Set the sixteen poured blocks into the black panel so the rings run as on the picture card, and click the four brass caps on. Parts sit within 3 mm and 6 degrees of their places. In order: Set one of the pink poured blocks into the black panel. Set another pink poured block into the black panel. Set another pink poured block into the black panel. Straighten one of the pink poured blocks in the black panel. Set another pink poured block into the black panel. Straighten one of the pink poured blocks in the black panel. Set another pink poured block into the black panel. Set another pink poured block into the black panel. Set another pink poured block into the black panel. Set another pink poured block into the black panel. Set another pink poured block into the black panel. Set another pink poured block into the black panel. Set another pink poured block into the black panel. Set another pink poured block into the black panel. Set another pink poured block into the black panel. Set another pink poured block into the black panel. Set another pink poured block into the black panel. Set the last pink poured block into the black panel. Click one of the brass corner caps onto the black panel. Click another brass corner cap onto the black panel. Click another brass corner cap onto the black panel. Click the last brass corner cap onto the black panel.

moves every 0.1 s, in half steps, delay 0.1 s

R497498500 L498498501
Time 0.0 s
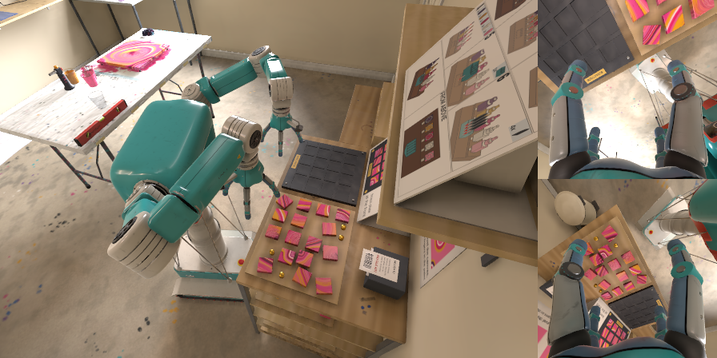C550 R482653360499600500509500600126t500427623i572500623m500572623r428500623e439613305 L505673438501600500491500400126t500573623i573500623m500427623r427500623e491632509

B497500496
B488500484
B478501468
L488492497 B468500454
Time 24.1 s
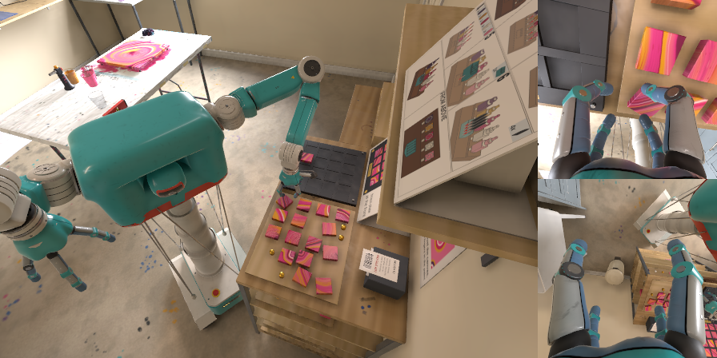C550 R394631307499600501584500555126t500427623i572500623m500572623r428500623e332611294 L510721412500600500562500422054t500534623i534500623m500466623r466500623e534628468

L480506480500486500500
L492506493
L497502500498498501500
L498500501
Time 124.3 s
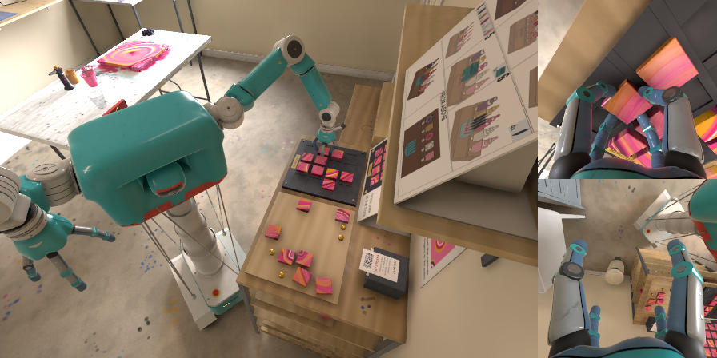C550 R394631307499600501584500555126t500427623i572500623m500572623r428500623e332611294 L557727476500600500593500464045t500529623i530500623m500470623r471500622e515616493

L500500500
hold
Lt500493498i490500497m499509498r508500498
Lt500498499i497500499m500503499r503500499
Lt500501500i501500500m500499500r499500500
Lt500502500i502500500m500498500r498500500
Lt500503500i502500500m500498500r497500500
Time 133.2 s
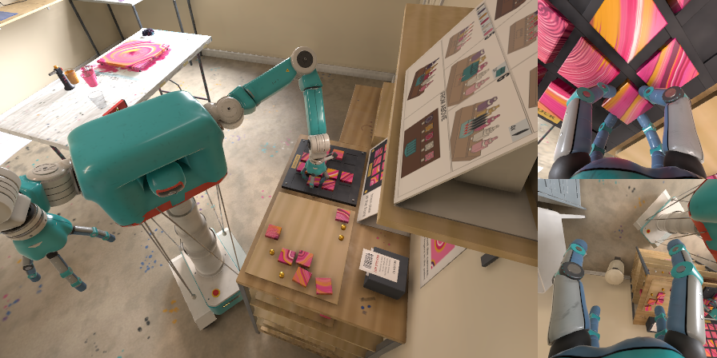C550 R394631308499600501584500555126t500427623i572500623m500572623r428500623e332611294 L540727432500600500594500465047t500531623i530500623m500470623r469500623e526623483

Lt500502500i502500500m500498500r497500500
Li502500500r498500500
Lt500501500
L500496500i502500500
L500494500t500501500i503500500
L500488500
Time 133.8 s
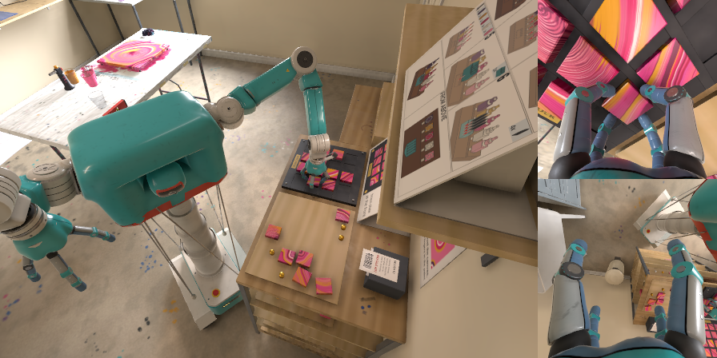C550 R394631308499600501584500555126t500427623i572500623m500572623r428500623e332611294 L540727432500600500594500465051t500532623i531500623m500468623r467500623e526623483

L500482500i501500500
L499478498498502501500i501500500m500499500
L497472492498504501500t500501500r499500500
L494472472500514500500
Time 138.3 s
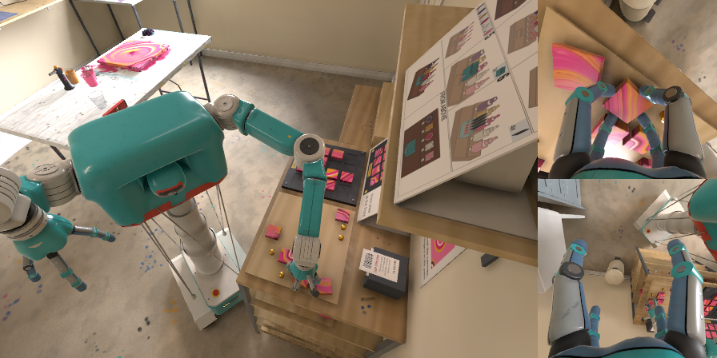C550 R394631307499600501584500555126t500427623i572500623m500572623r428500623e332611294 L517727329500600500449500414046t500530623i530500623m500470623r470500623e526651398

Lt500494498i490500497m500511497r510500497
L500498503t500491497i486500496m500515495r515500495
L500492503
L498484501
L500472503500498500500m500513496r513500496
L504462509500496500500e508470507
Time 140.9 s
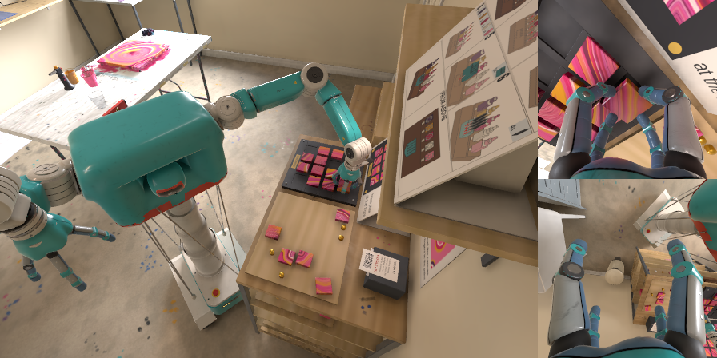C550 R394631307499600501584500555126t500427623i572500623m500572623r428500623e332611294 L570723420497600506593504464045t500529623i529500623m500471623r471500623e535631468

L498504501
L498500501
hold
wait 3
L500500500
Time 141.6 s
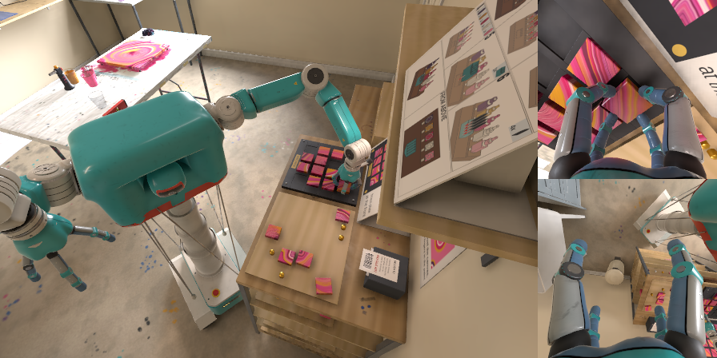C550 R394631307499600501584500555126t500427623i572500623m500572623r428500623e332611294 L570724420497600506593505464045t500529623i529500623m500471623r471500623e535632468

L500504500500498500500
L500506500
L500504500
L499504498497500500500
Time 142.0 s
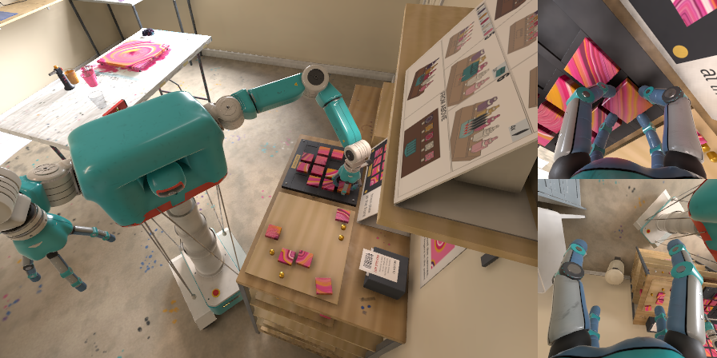C550 R394631307499600501584500555126t500427623i572500623m500572623r428500623e332611294 L570725420497600506593505465045t500529623i529500623m500471623r471500623e535632467

L499502498496500498500
L498502501493500498500
L498504504491500494500
hold
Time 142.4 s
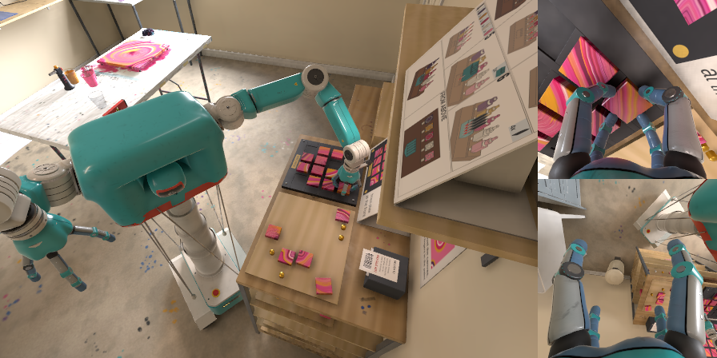C550 R394631308499600501584500555126t500427623i572500623m500572623r428500623e332611294 L570726420499600502593502464045t500529623i529500623m500471623r471500623e535632468

L500498503497500500500
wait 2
Lt500494498i491500497m500510497r509500497
Lt500498499i497500499m500503499r503500499
Lt500501500i501500500m500499500r499500500
L500498500t500502500i502500500m500498500r498500500
Lt500503500i503500500m500498500r498500500
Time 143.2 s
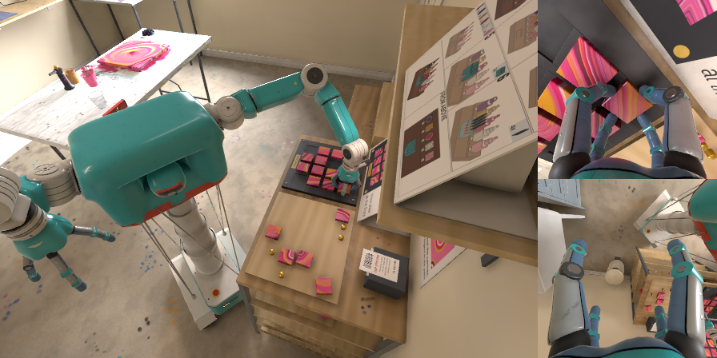C550 R394631307499600501584500555126t500427623i572500623m500572623r428500623e332611294 L570727420500600500593500464049t500531623i531500623m500469623r469500623e535632469

Lt500502500i502500500
Li501500500
L498494501m500499500
L498490501
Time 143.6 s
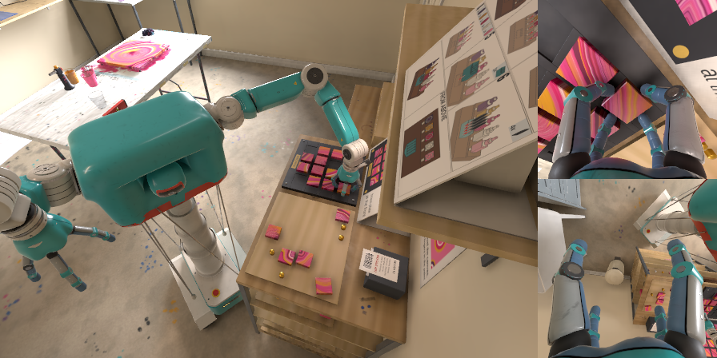C550 R394631307499600501584500555126t500427623i572500623m500572623r428500623e332611294 L570727420500600500593500464051t500533623i532500623m500468623r468500623e535632469

L500486500m500499500r499500500
L500482500i501500500m500499500
L498474494t500501500r499500500
L497472485r499500500
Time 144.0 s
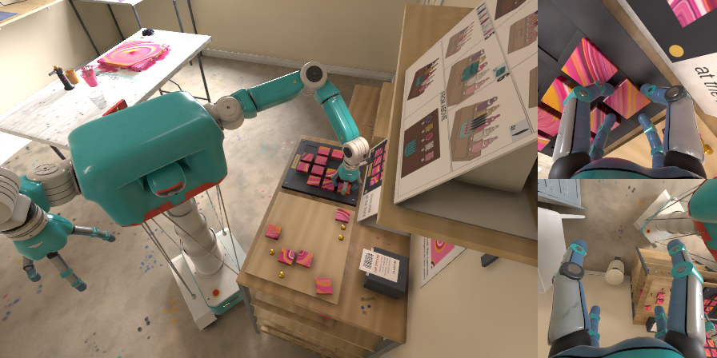C550 R394631307499600501584500555126t500427623i572500623m500572623r428500623e332611294 L570724420500600500593500464052t500533623i533500623m500467623r467500623e534631470

L492476462
L484486435
L480494408500498500500
L477500398
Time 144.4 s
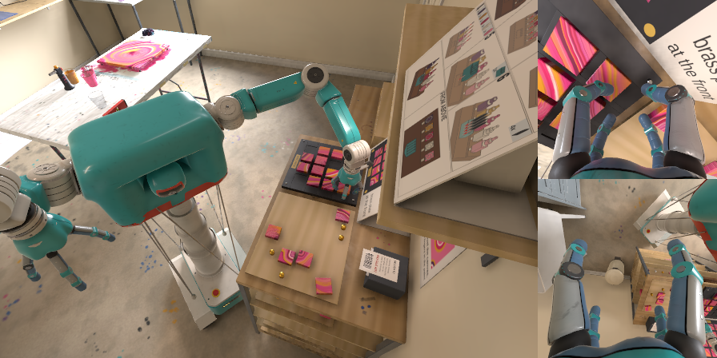C550 R394631308499600501584500555126t500427623i572500623m500572623r428500623e332611294 L567720406500600500594500465054t500534623i533500623m500467623r467500623e537632463

L479504407
L482506424
L489506451
L495506476e504506475
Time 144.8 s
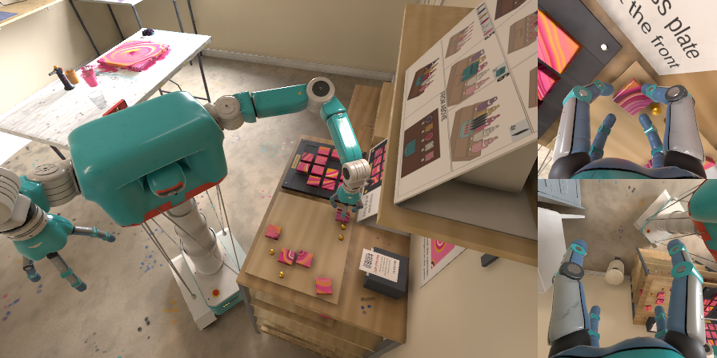C550 R394631307499600501584500555126t500427623i572500623m500572623r428500623e332611294 L563721389500600500594500465054t500534623i533500623m500467623r467500623e539637451

L497504492500498500500e500496490
L497502500
hold
hold
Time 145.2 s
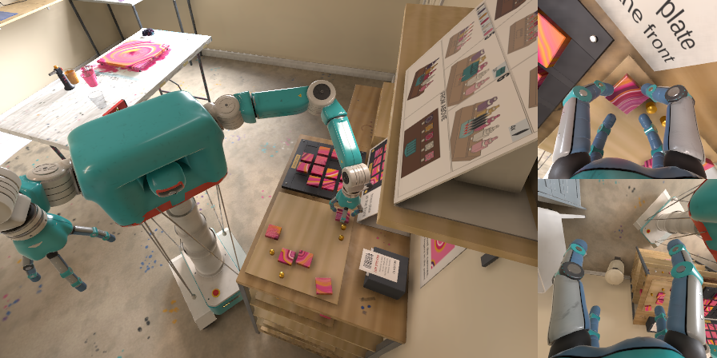C550 R394631307499600501584500555126t500427623i572500623m500572623r428500623e332611294 L562722388500600500594500466054t500534623i533500623m500467623r467500623e540637449

hold
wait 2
L500502500
L501508502
L500514503
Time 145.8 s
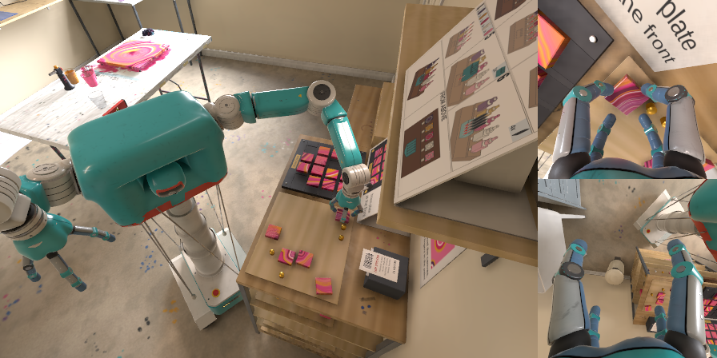C550 R394631307499600501584500555126t500427623i572500623m500572623r428500623e332611294 L563723388500600500594500466054t500534623i533500623m500467623r467500623e540637449

L500518503
L498514501
L498508501
L498504501
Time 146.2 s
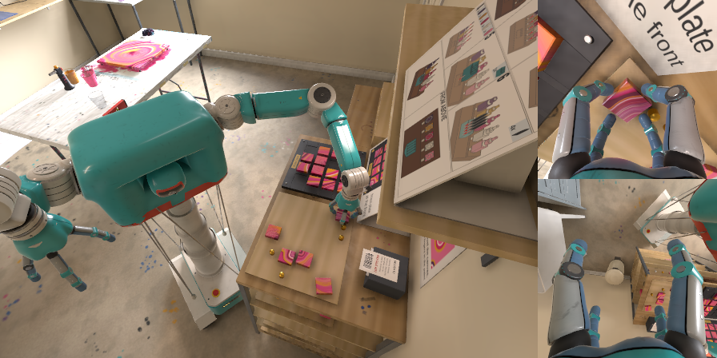C550 R394631307499600501584500555126t500427623i572500623m500572623r428500623e332611294 L563727388500600500594500466054t500534623i533500623m500467623r467500623e540639448

hold
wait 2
Lt500496500i496500500m500505500r505500500
hold
Lt500496500i496500500r505500500
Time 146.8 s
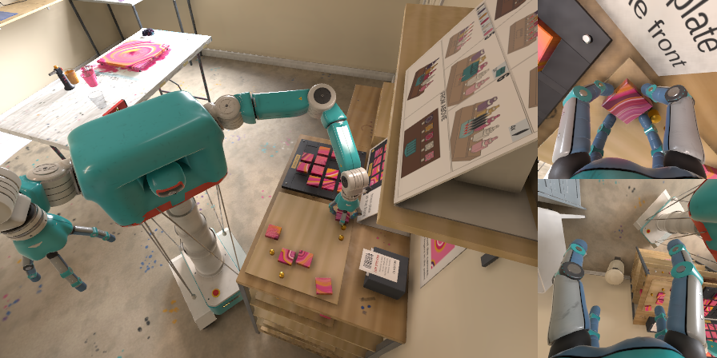C550 R394631307499600501584500555126t500427623i572500623m500572623r428500623e332611294 L563727388500600500594500466052t500533623i533500623m500467623r467500623e540639448

Lt500501500i500500501m500501500r501500500
Lt500497499i495500499m500506498r506500498
Lt500493498i489500497m500511497r511500497
Lt500490497i486500495m500514495r514500495
Lm500513496
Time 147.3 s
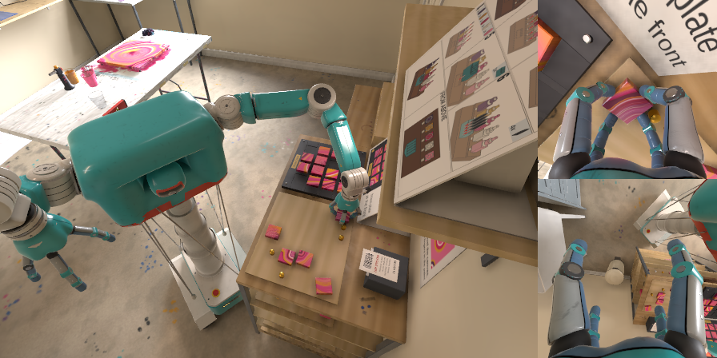C550 R394631307499600501584500555126t500427623i572500623m500572623r428500623e332611294 L563727388500600500594500466046t500530623i530500623m500471623r471500623e540639448

L500492500
L500482500
L498470504499502498500
L495462511499504498500i488500496
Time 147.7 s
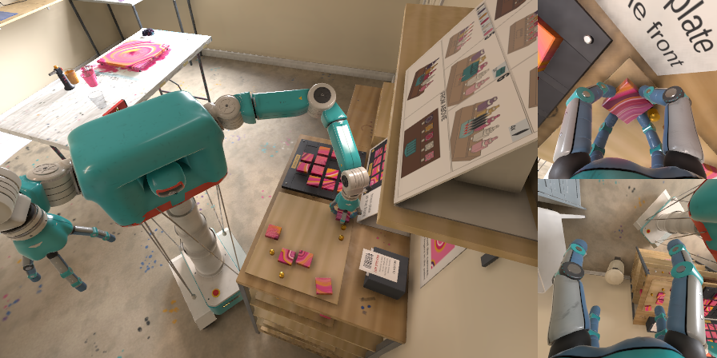C550 R394631307499600501584500555126t500427623i572500623m500572623r428500623e332611294 L563725388500600500594500466045t500530623i530500623m500471623r471500623e540638449

L492462530500514500500
L486472562498530501500
L479484593498544501500
L474492616499554498500
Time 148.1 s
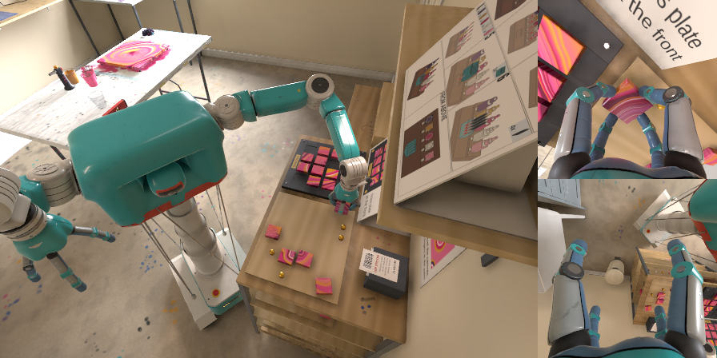C550 R394631307499600501584500555126t500427623i572500623m500572623r428500623e332611294 L561719398500600499587499451045t500530623i530500623m500471623r471500623e537632462

L472496627499562498500
L470496631499564498500
L470496631499564498500
L470496631499564498500
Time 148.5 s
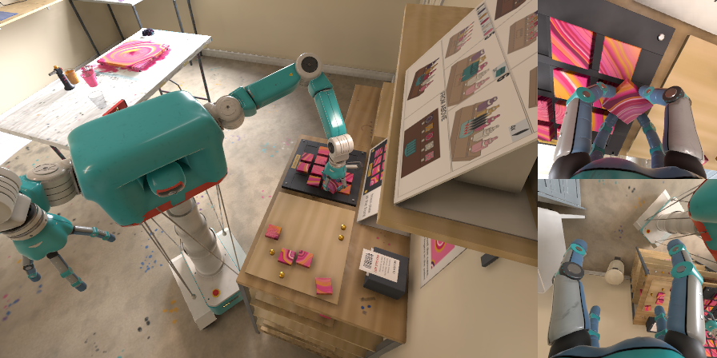C550 R394631308499600501584500555126t500427623i572500623m500572623r428500623e332611294 L555718425502600498556497417045t500530623i530500623m500471623r471500623e526622483

L468498632499564498500
L471496633499566498500e431460558
L471498633500566497500
L469502627500564497500
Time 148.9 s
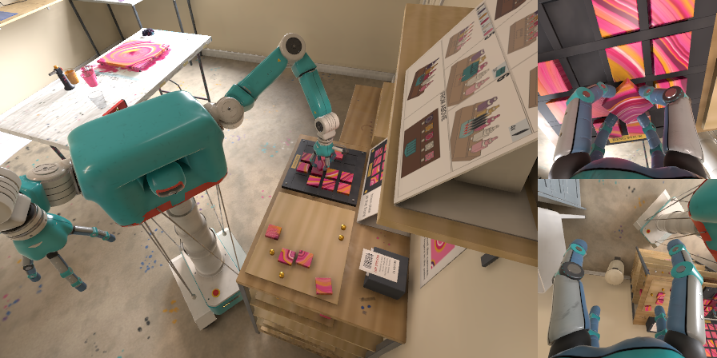C550 R394631308499600501584500555126t500427623i572500623m500572623r428500623e332611294 L549718454502600496511495401045t500530623i530500623m500471623r471500623e511612496

L472506620502558499500
L477510601500550500500
L483514575499538498500
L491514542500522497500
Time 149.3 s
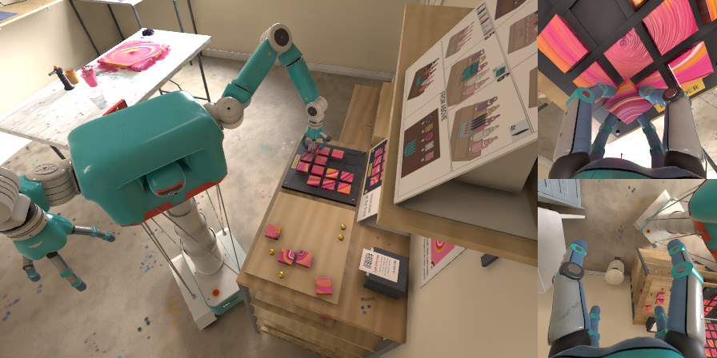C550 R394631308499600501584500555126t500427623i572500623m500572623r428500623e332611294 L543720477502600495474496404045t500530623i530500623m500471623r471500623e503609500

L496512518502510499500
L499510506
hold
L500500500
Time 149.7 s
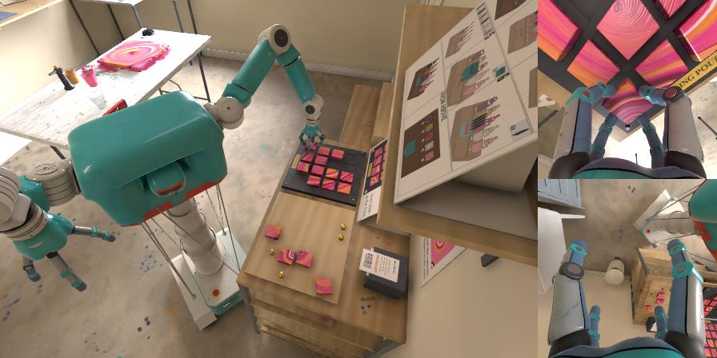C550 R394631308499600501584500555126t500427623i572500623m500572623r428500623e332611294 L542724482503600495464496407045t500530623i530500623m500471623r471500623e503610501

hold
hold
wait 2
L499504498
L499508498
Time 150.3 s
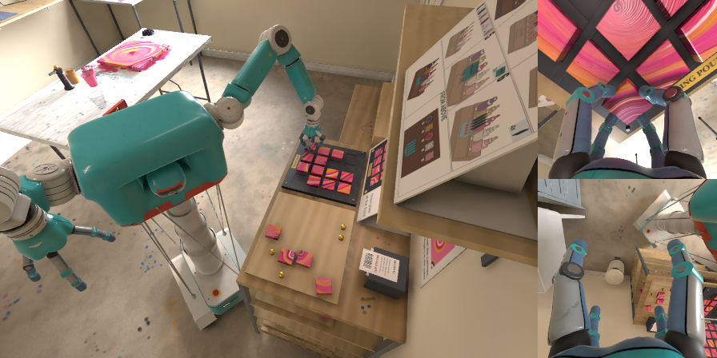C550 R394631308499600501584500555126t500427623i572500623m500572623r428500623e332611294 L542724482503600495464496407045t500530623i530500623m500471623r471500623e504610500

L500508500e504510502
L498506501e502508503
L498504504
L498502504501500502500
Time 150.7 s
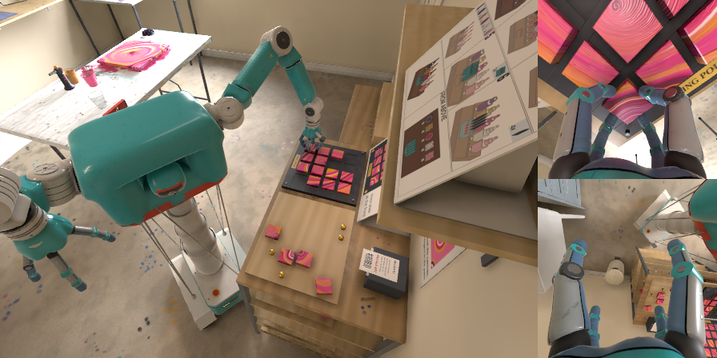C550 R394631308499600501584500555126t500427623i572500623m500572623r428500623e332611294 L542726482502600495464496407045t500530623i530500623m500471623r471500623e504611500

L500502500507500502500
L502504496510500503500
L500502497507500502500
hold
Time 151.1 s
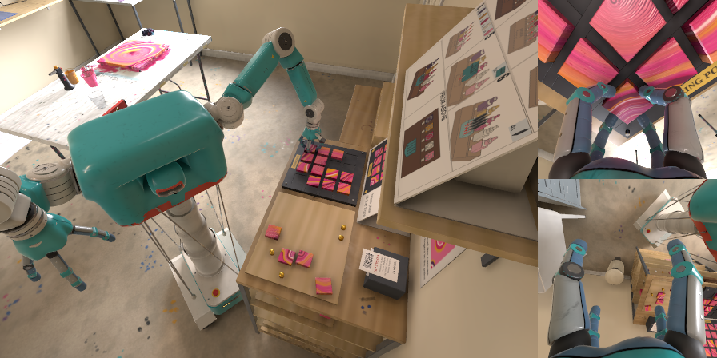C550 R394631307499600501584500555126t500427623i572500623m500572623r428500623e332611294 L542727482501600500464500407045t500530623i529500623m500471623r471500623e507612498

hold
Lt500494498i491500497m500510497r510500497
Lt500498499i497500499m500503499r503500499
Lt500501500i501500500m500499500r499500500
Lt500502500i502500500m500498500r498500500
Lt500502500i502500500m500498500r498500500
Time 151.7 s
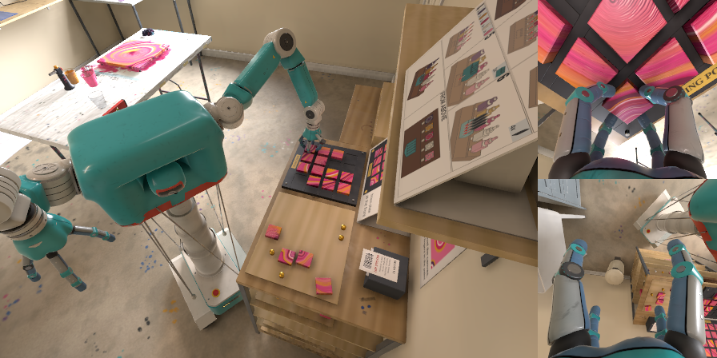C550 R394631308499600501584500555126t500427623i572500623m500572623r428500623e332611294 L542727482500600500464500407049t500532623i531500623m500469623r469500623e507612498

hold
Li502500500
L500496500t500501500
L500490500
L498484501i503500500
L498480501i501500500
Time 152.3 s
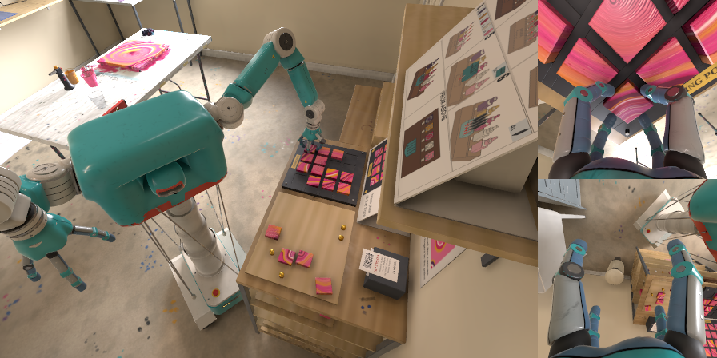C550 R394631308499600501584500555126t500427623i572500623m500572623r428500623e332611294 L542726482501600500464500407051t500533622i532500622m500468623r468500623e506611499

L498474494501498502500m500499500r499500500
L495470484500494500500
L489476458500484500500m500499500
L481484430500472500500m500499500r499500500
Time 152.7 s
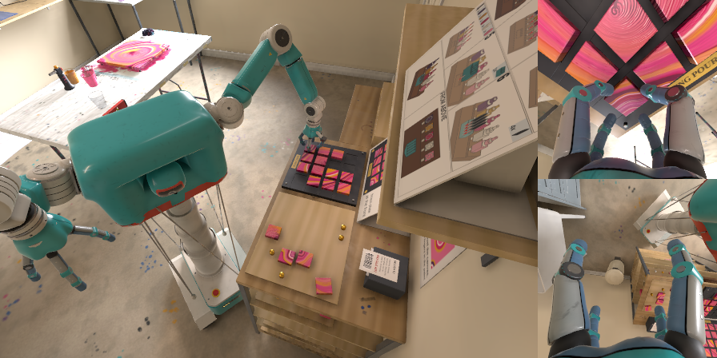C550 R394631308499600501584500555126t500427623i572500623m500572623r428500623e332611294 L542722480500600500466500406052t500533622i533500623m500467623r467500623e503609500

L475492405500462500500
L470496388500454500500i501500500
L464500380497450500500e542526479
L460500378499450498500e549536476
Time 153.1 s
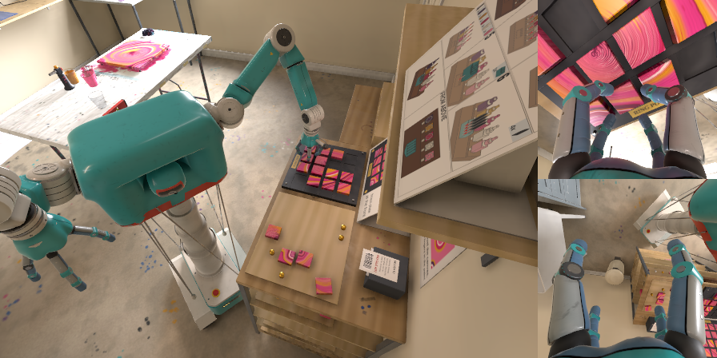C550 R394631308499600501584500555126t500427623i572500623m500572623r428500623e332611294 L536719461500600501492501400053t500533622i533500623m500467623r467500623e508609496

L460498381500450500500t500501500
L455500382500448500500
L454500383499448498500
L452498384497450500500
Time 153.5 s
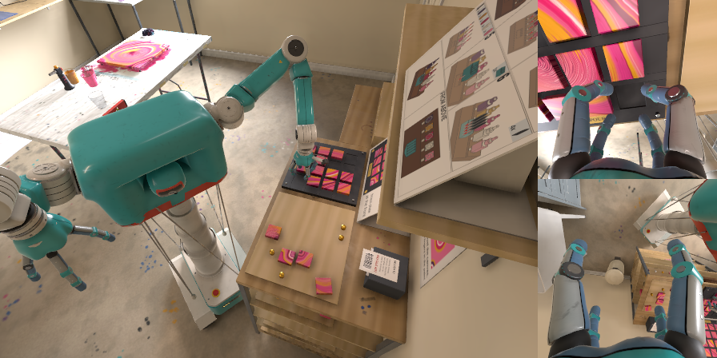C550 R394631308499600501584500555126t500427623i572500623m500572623r428500623e332611294 L527720434500600501530501404053t500534622i534500623m500467623r466500623e520618488

L448498385498450501500
L445498384500450500500
L443498385500448500500e551552383
L442500387499448498500
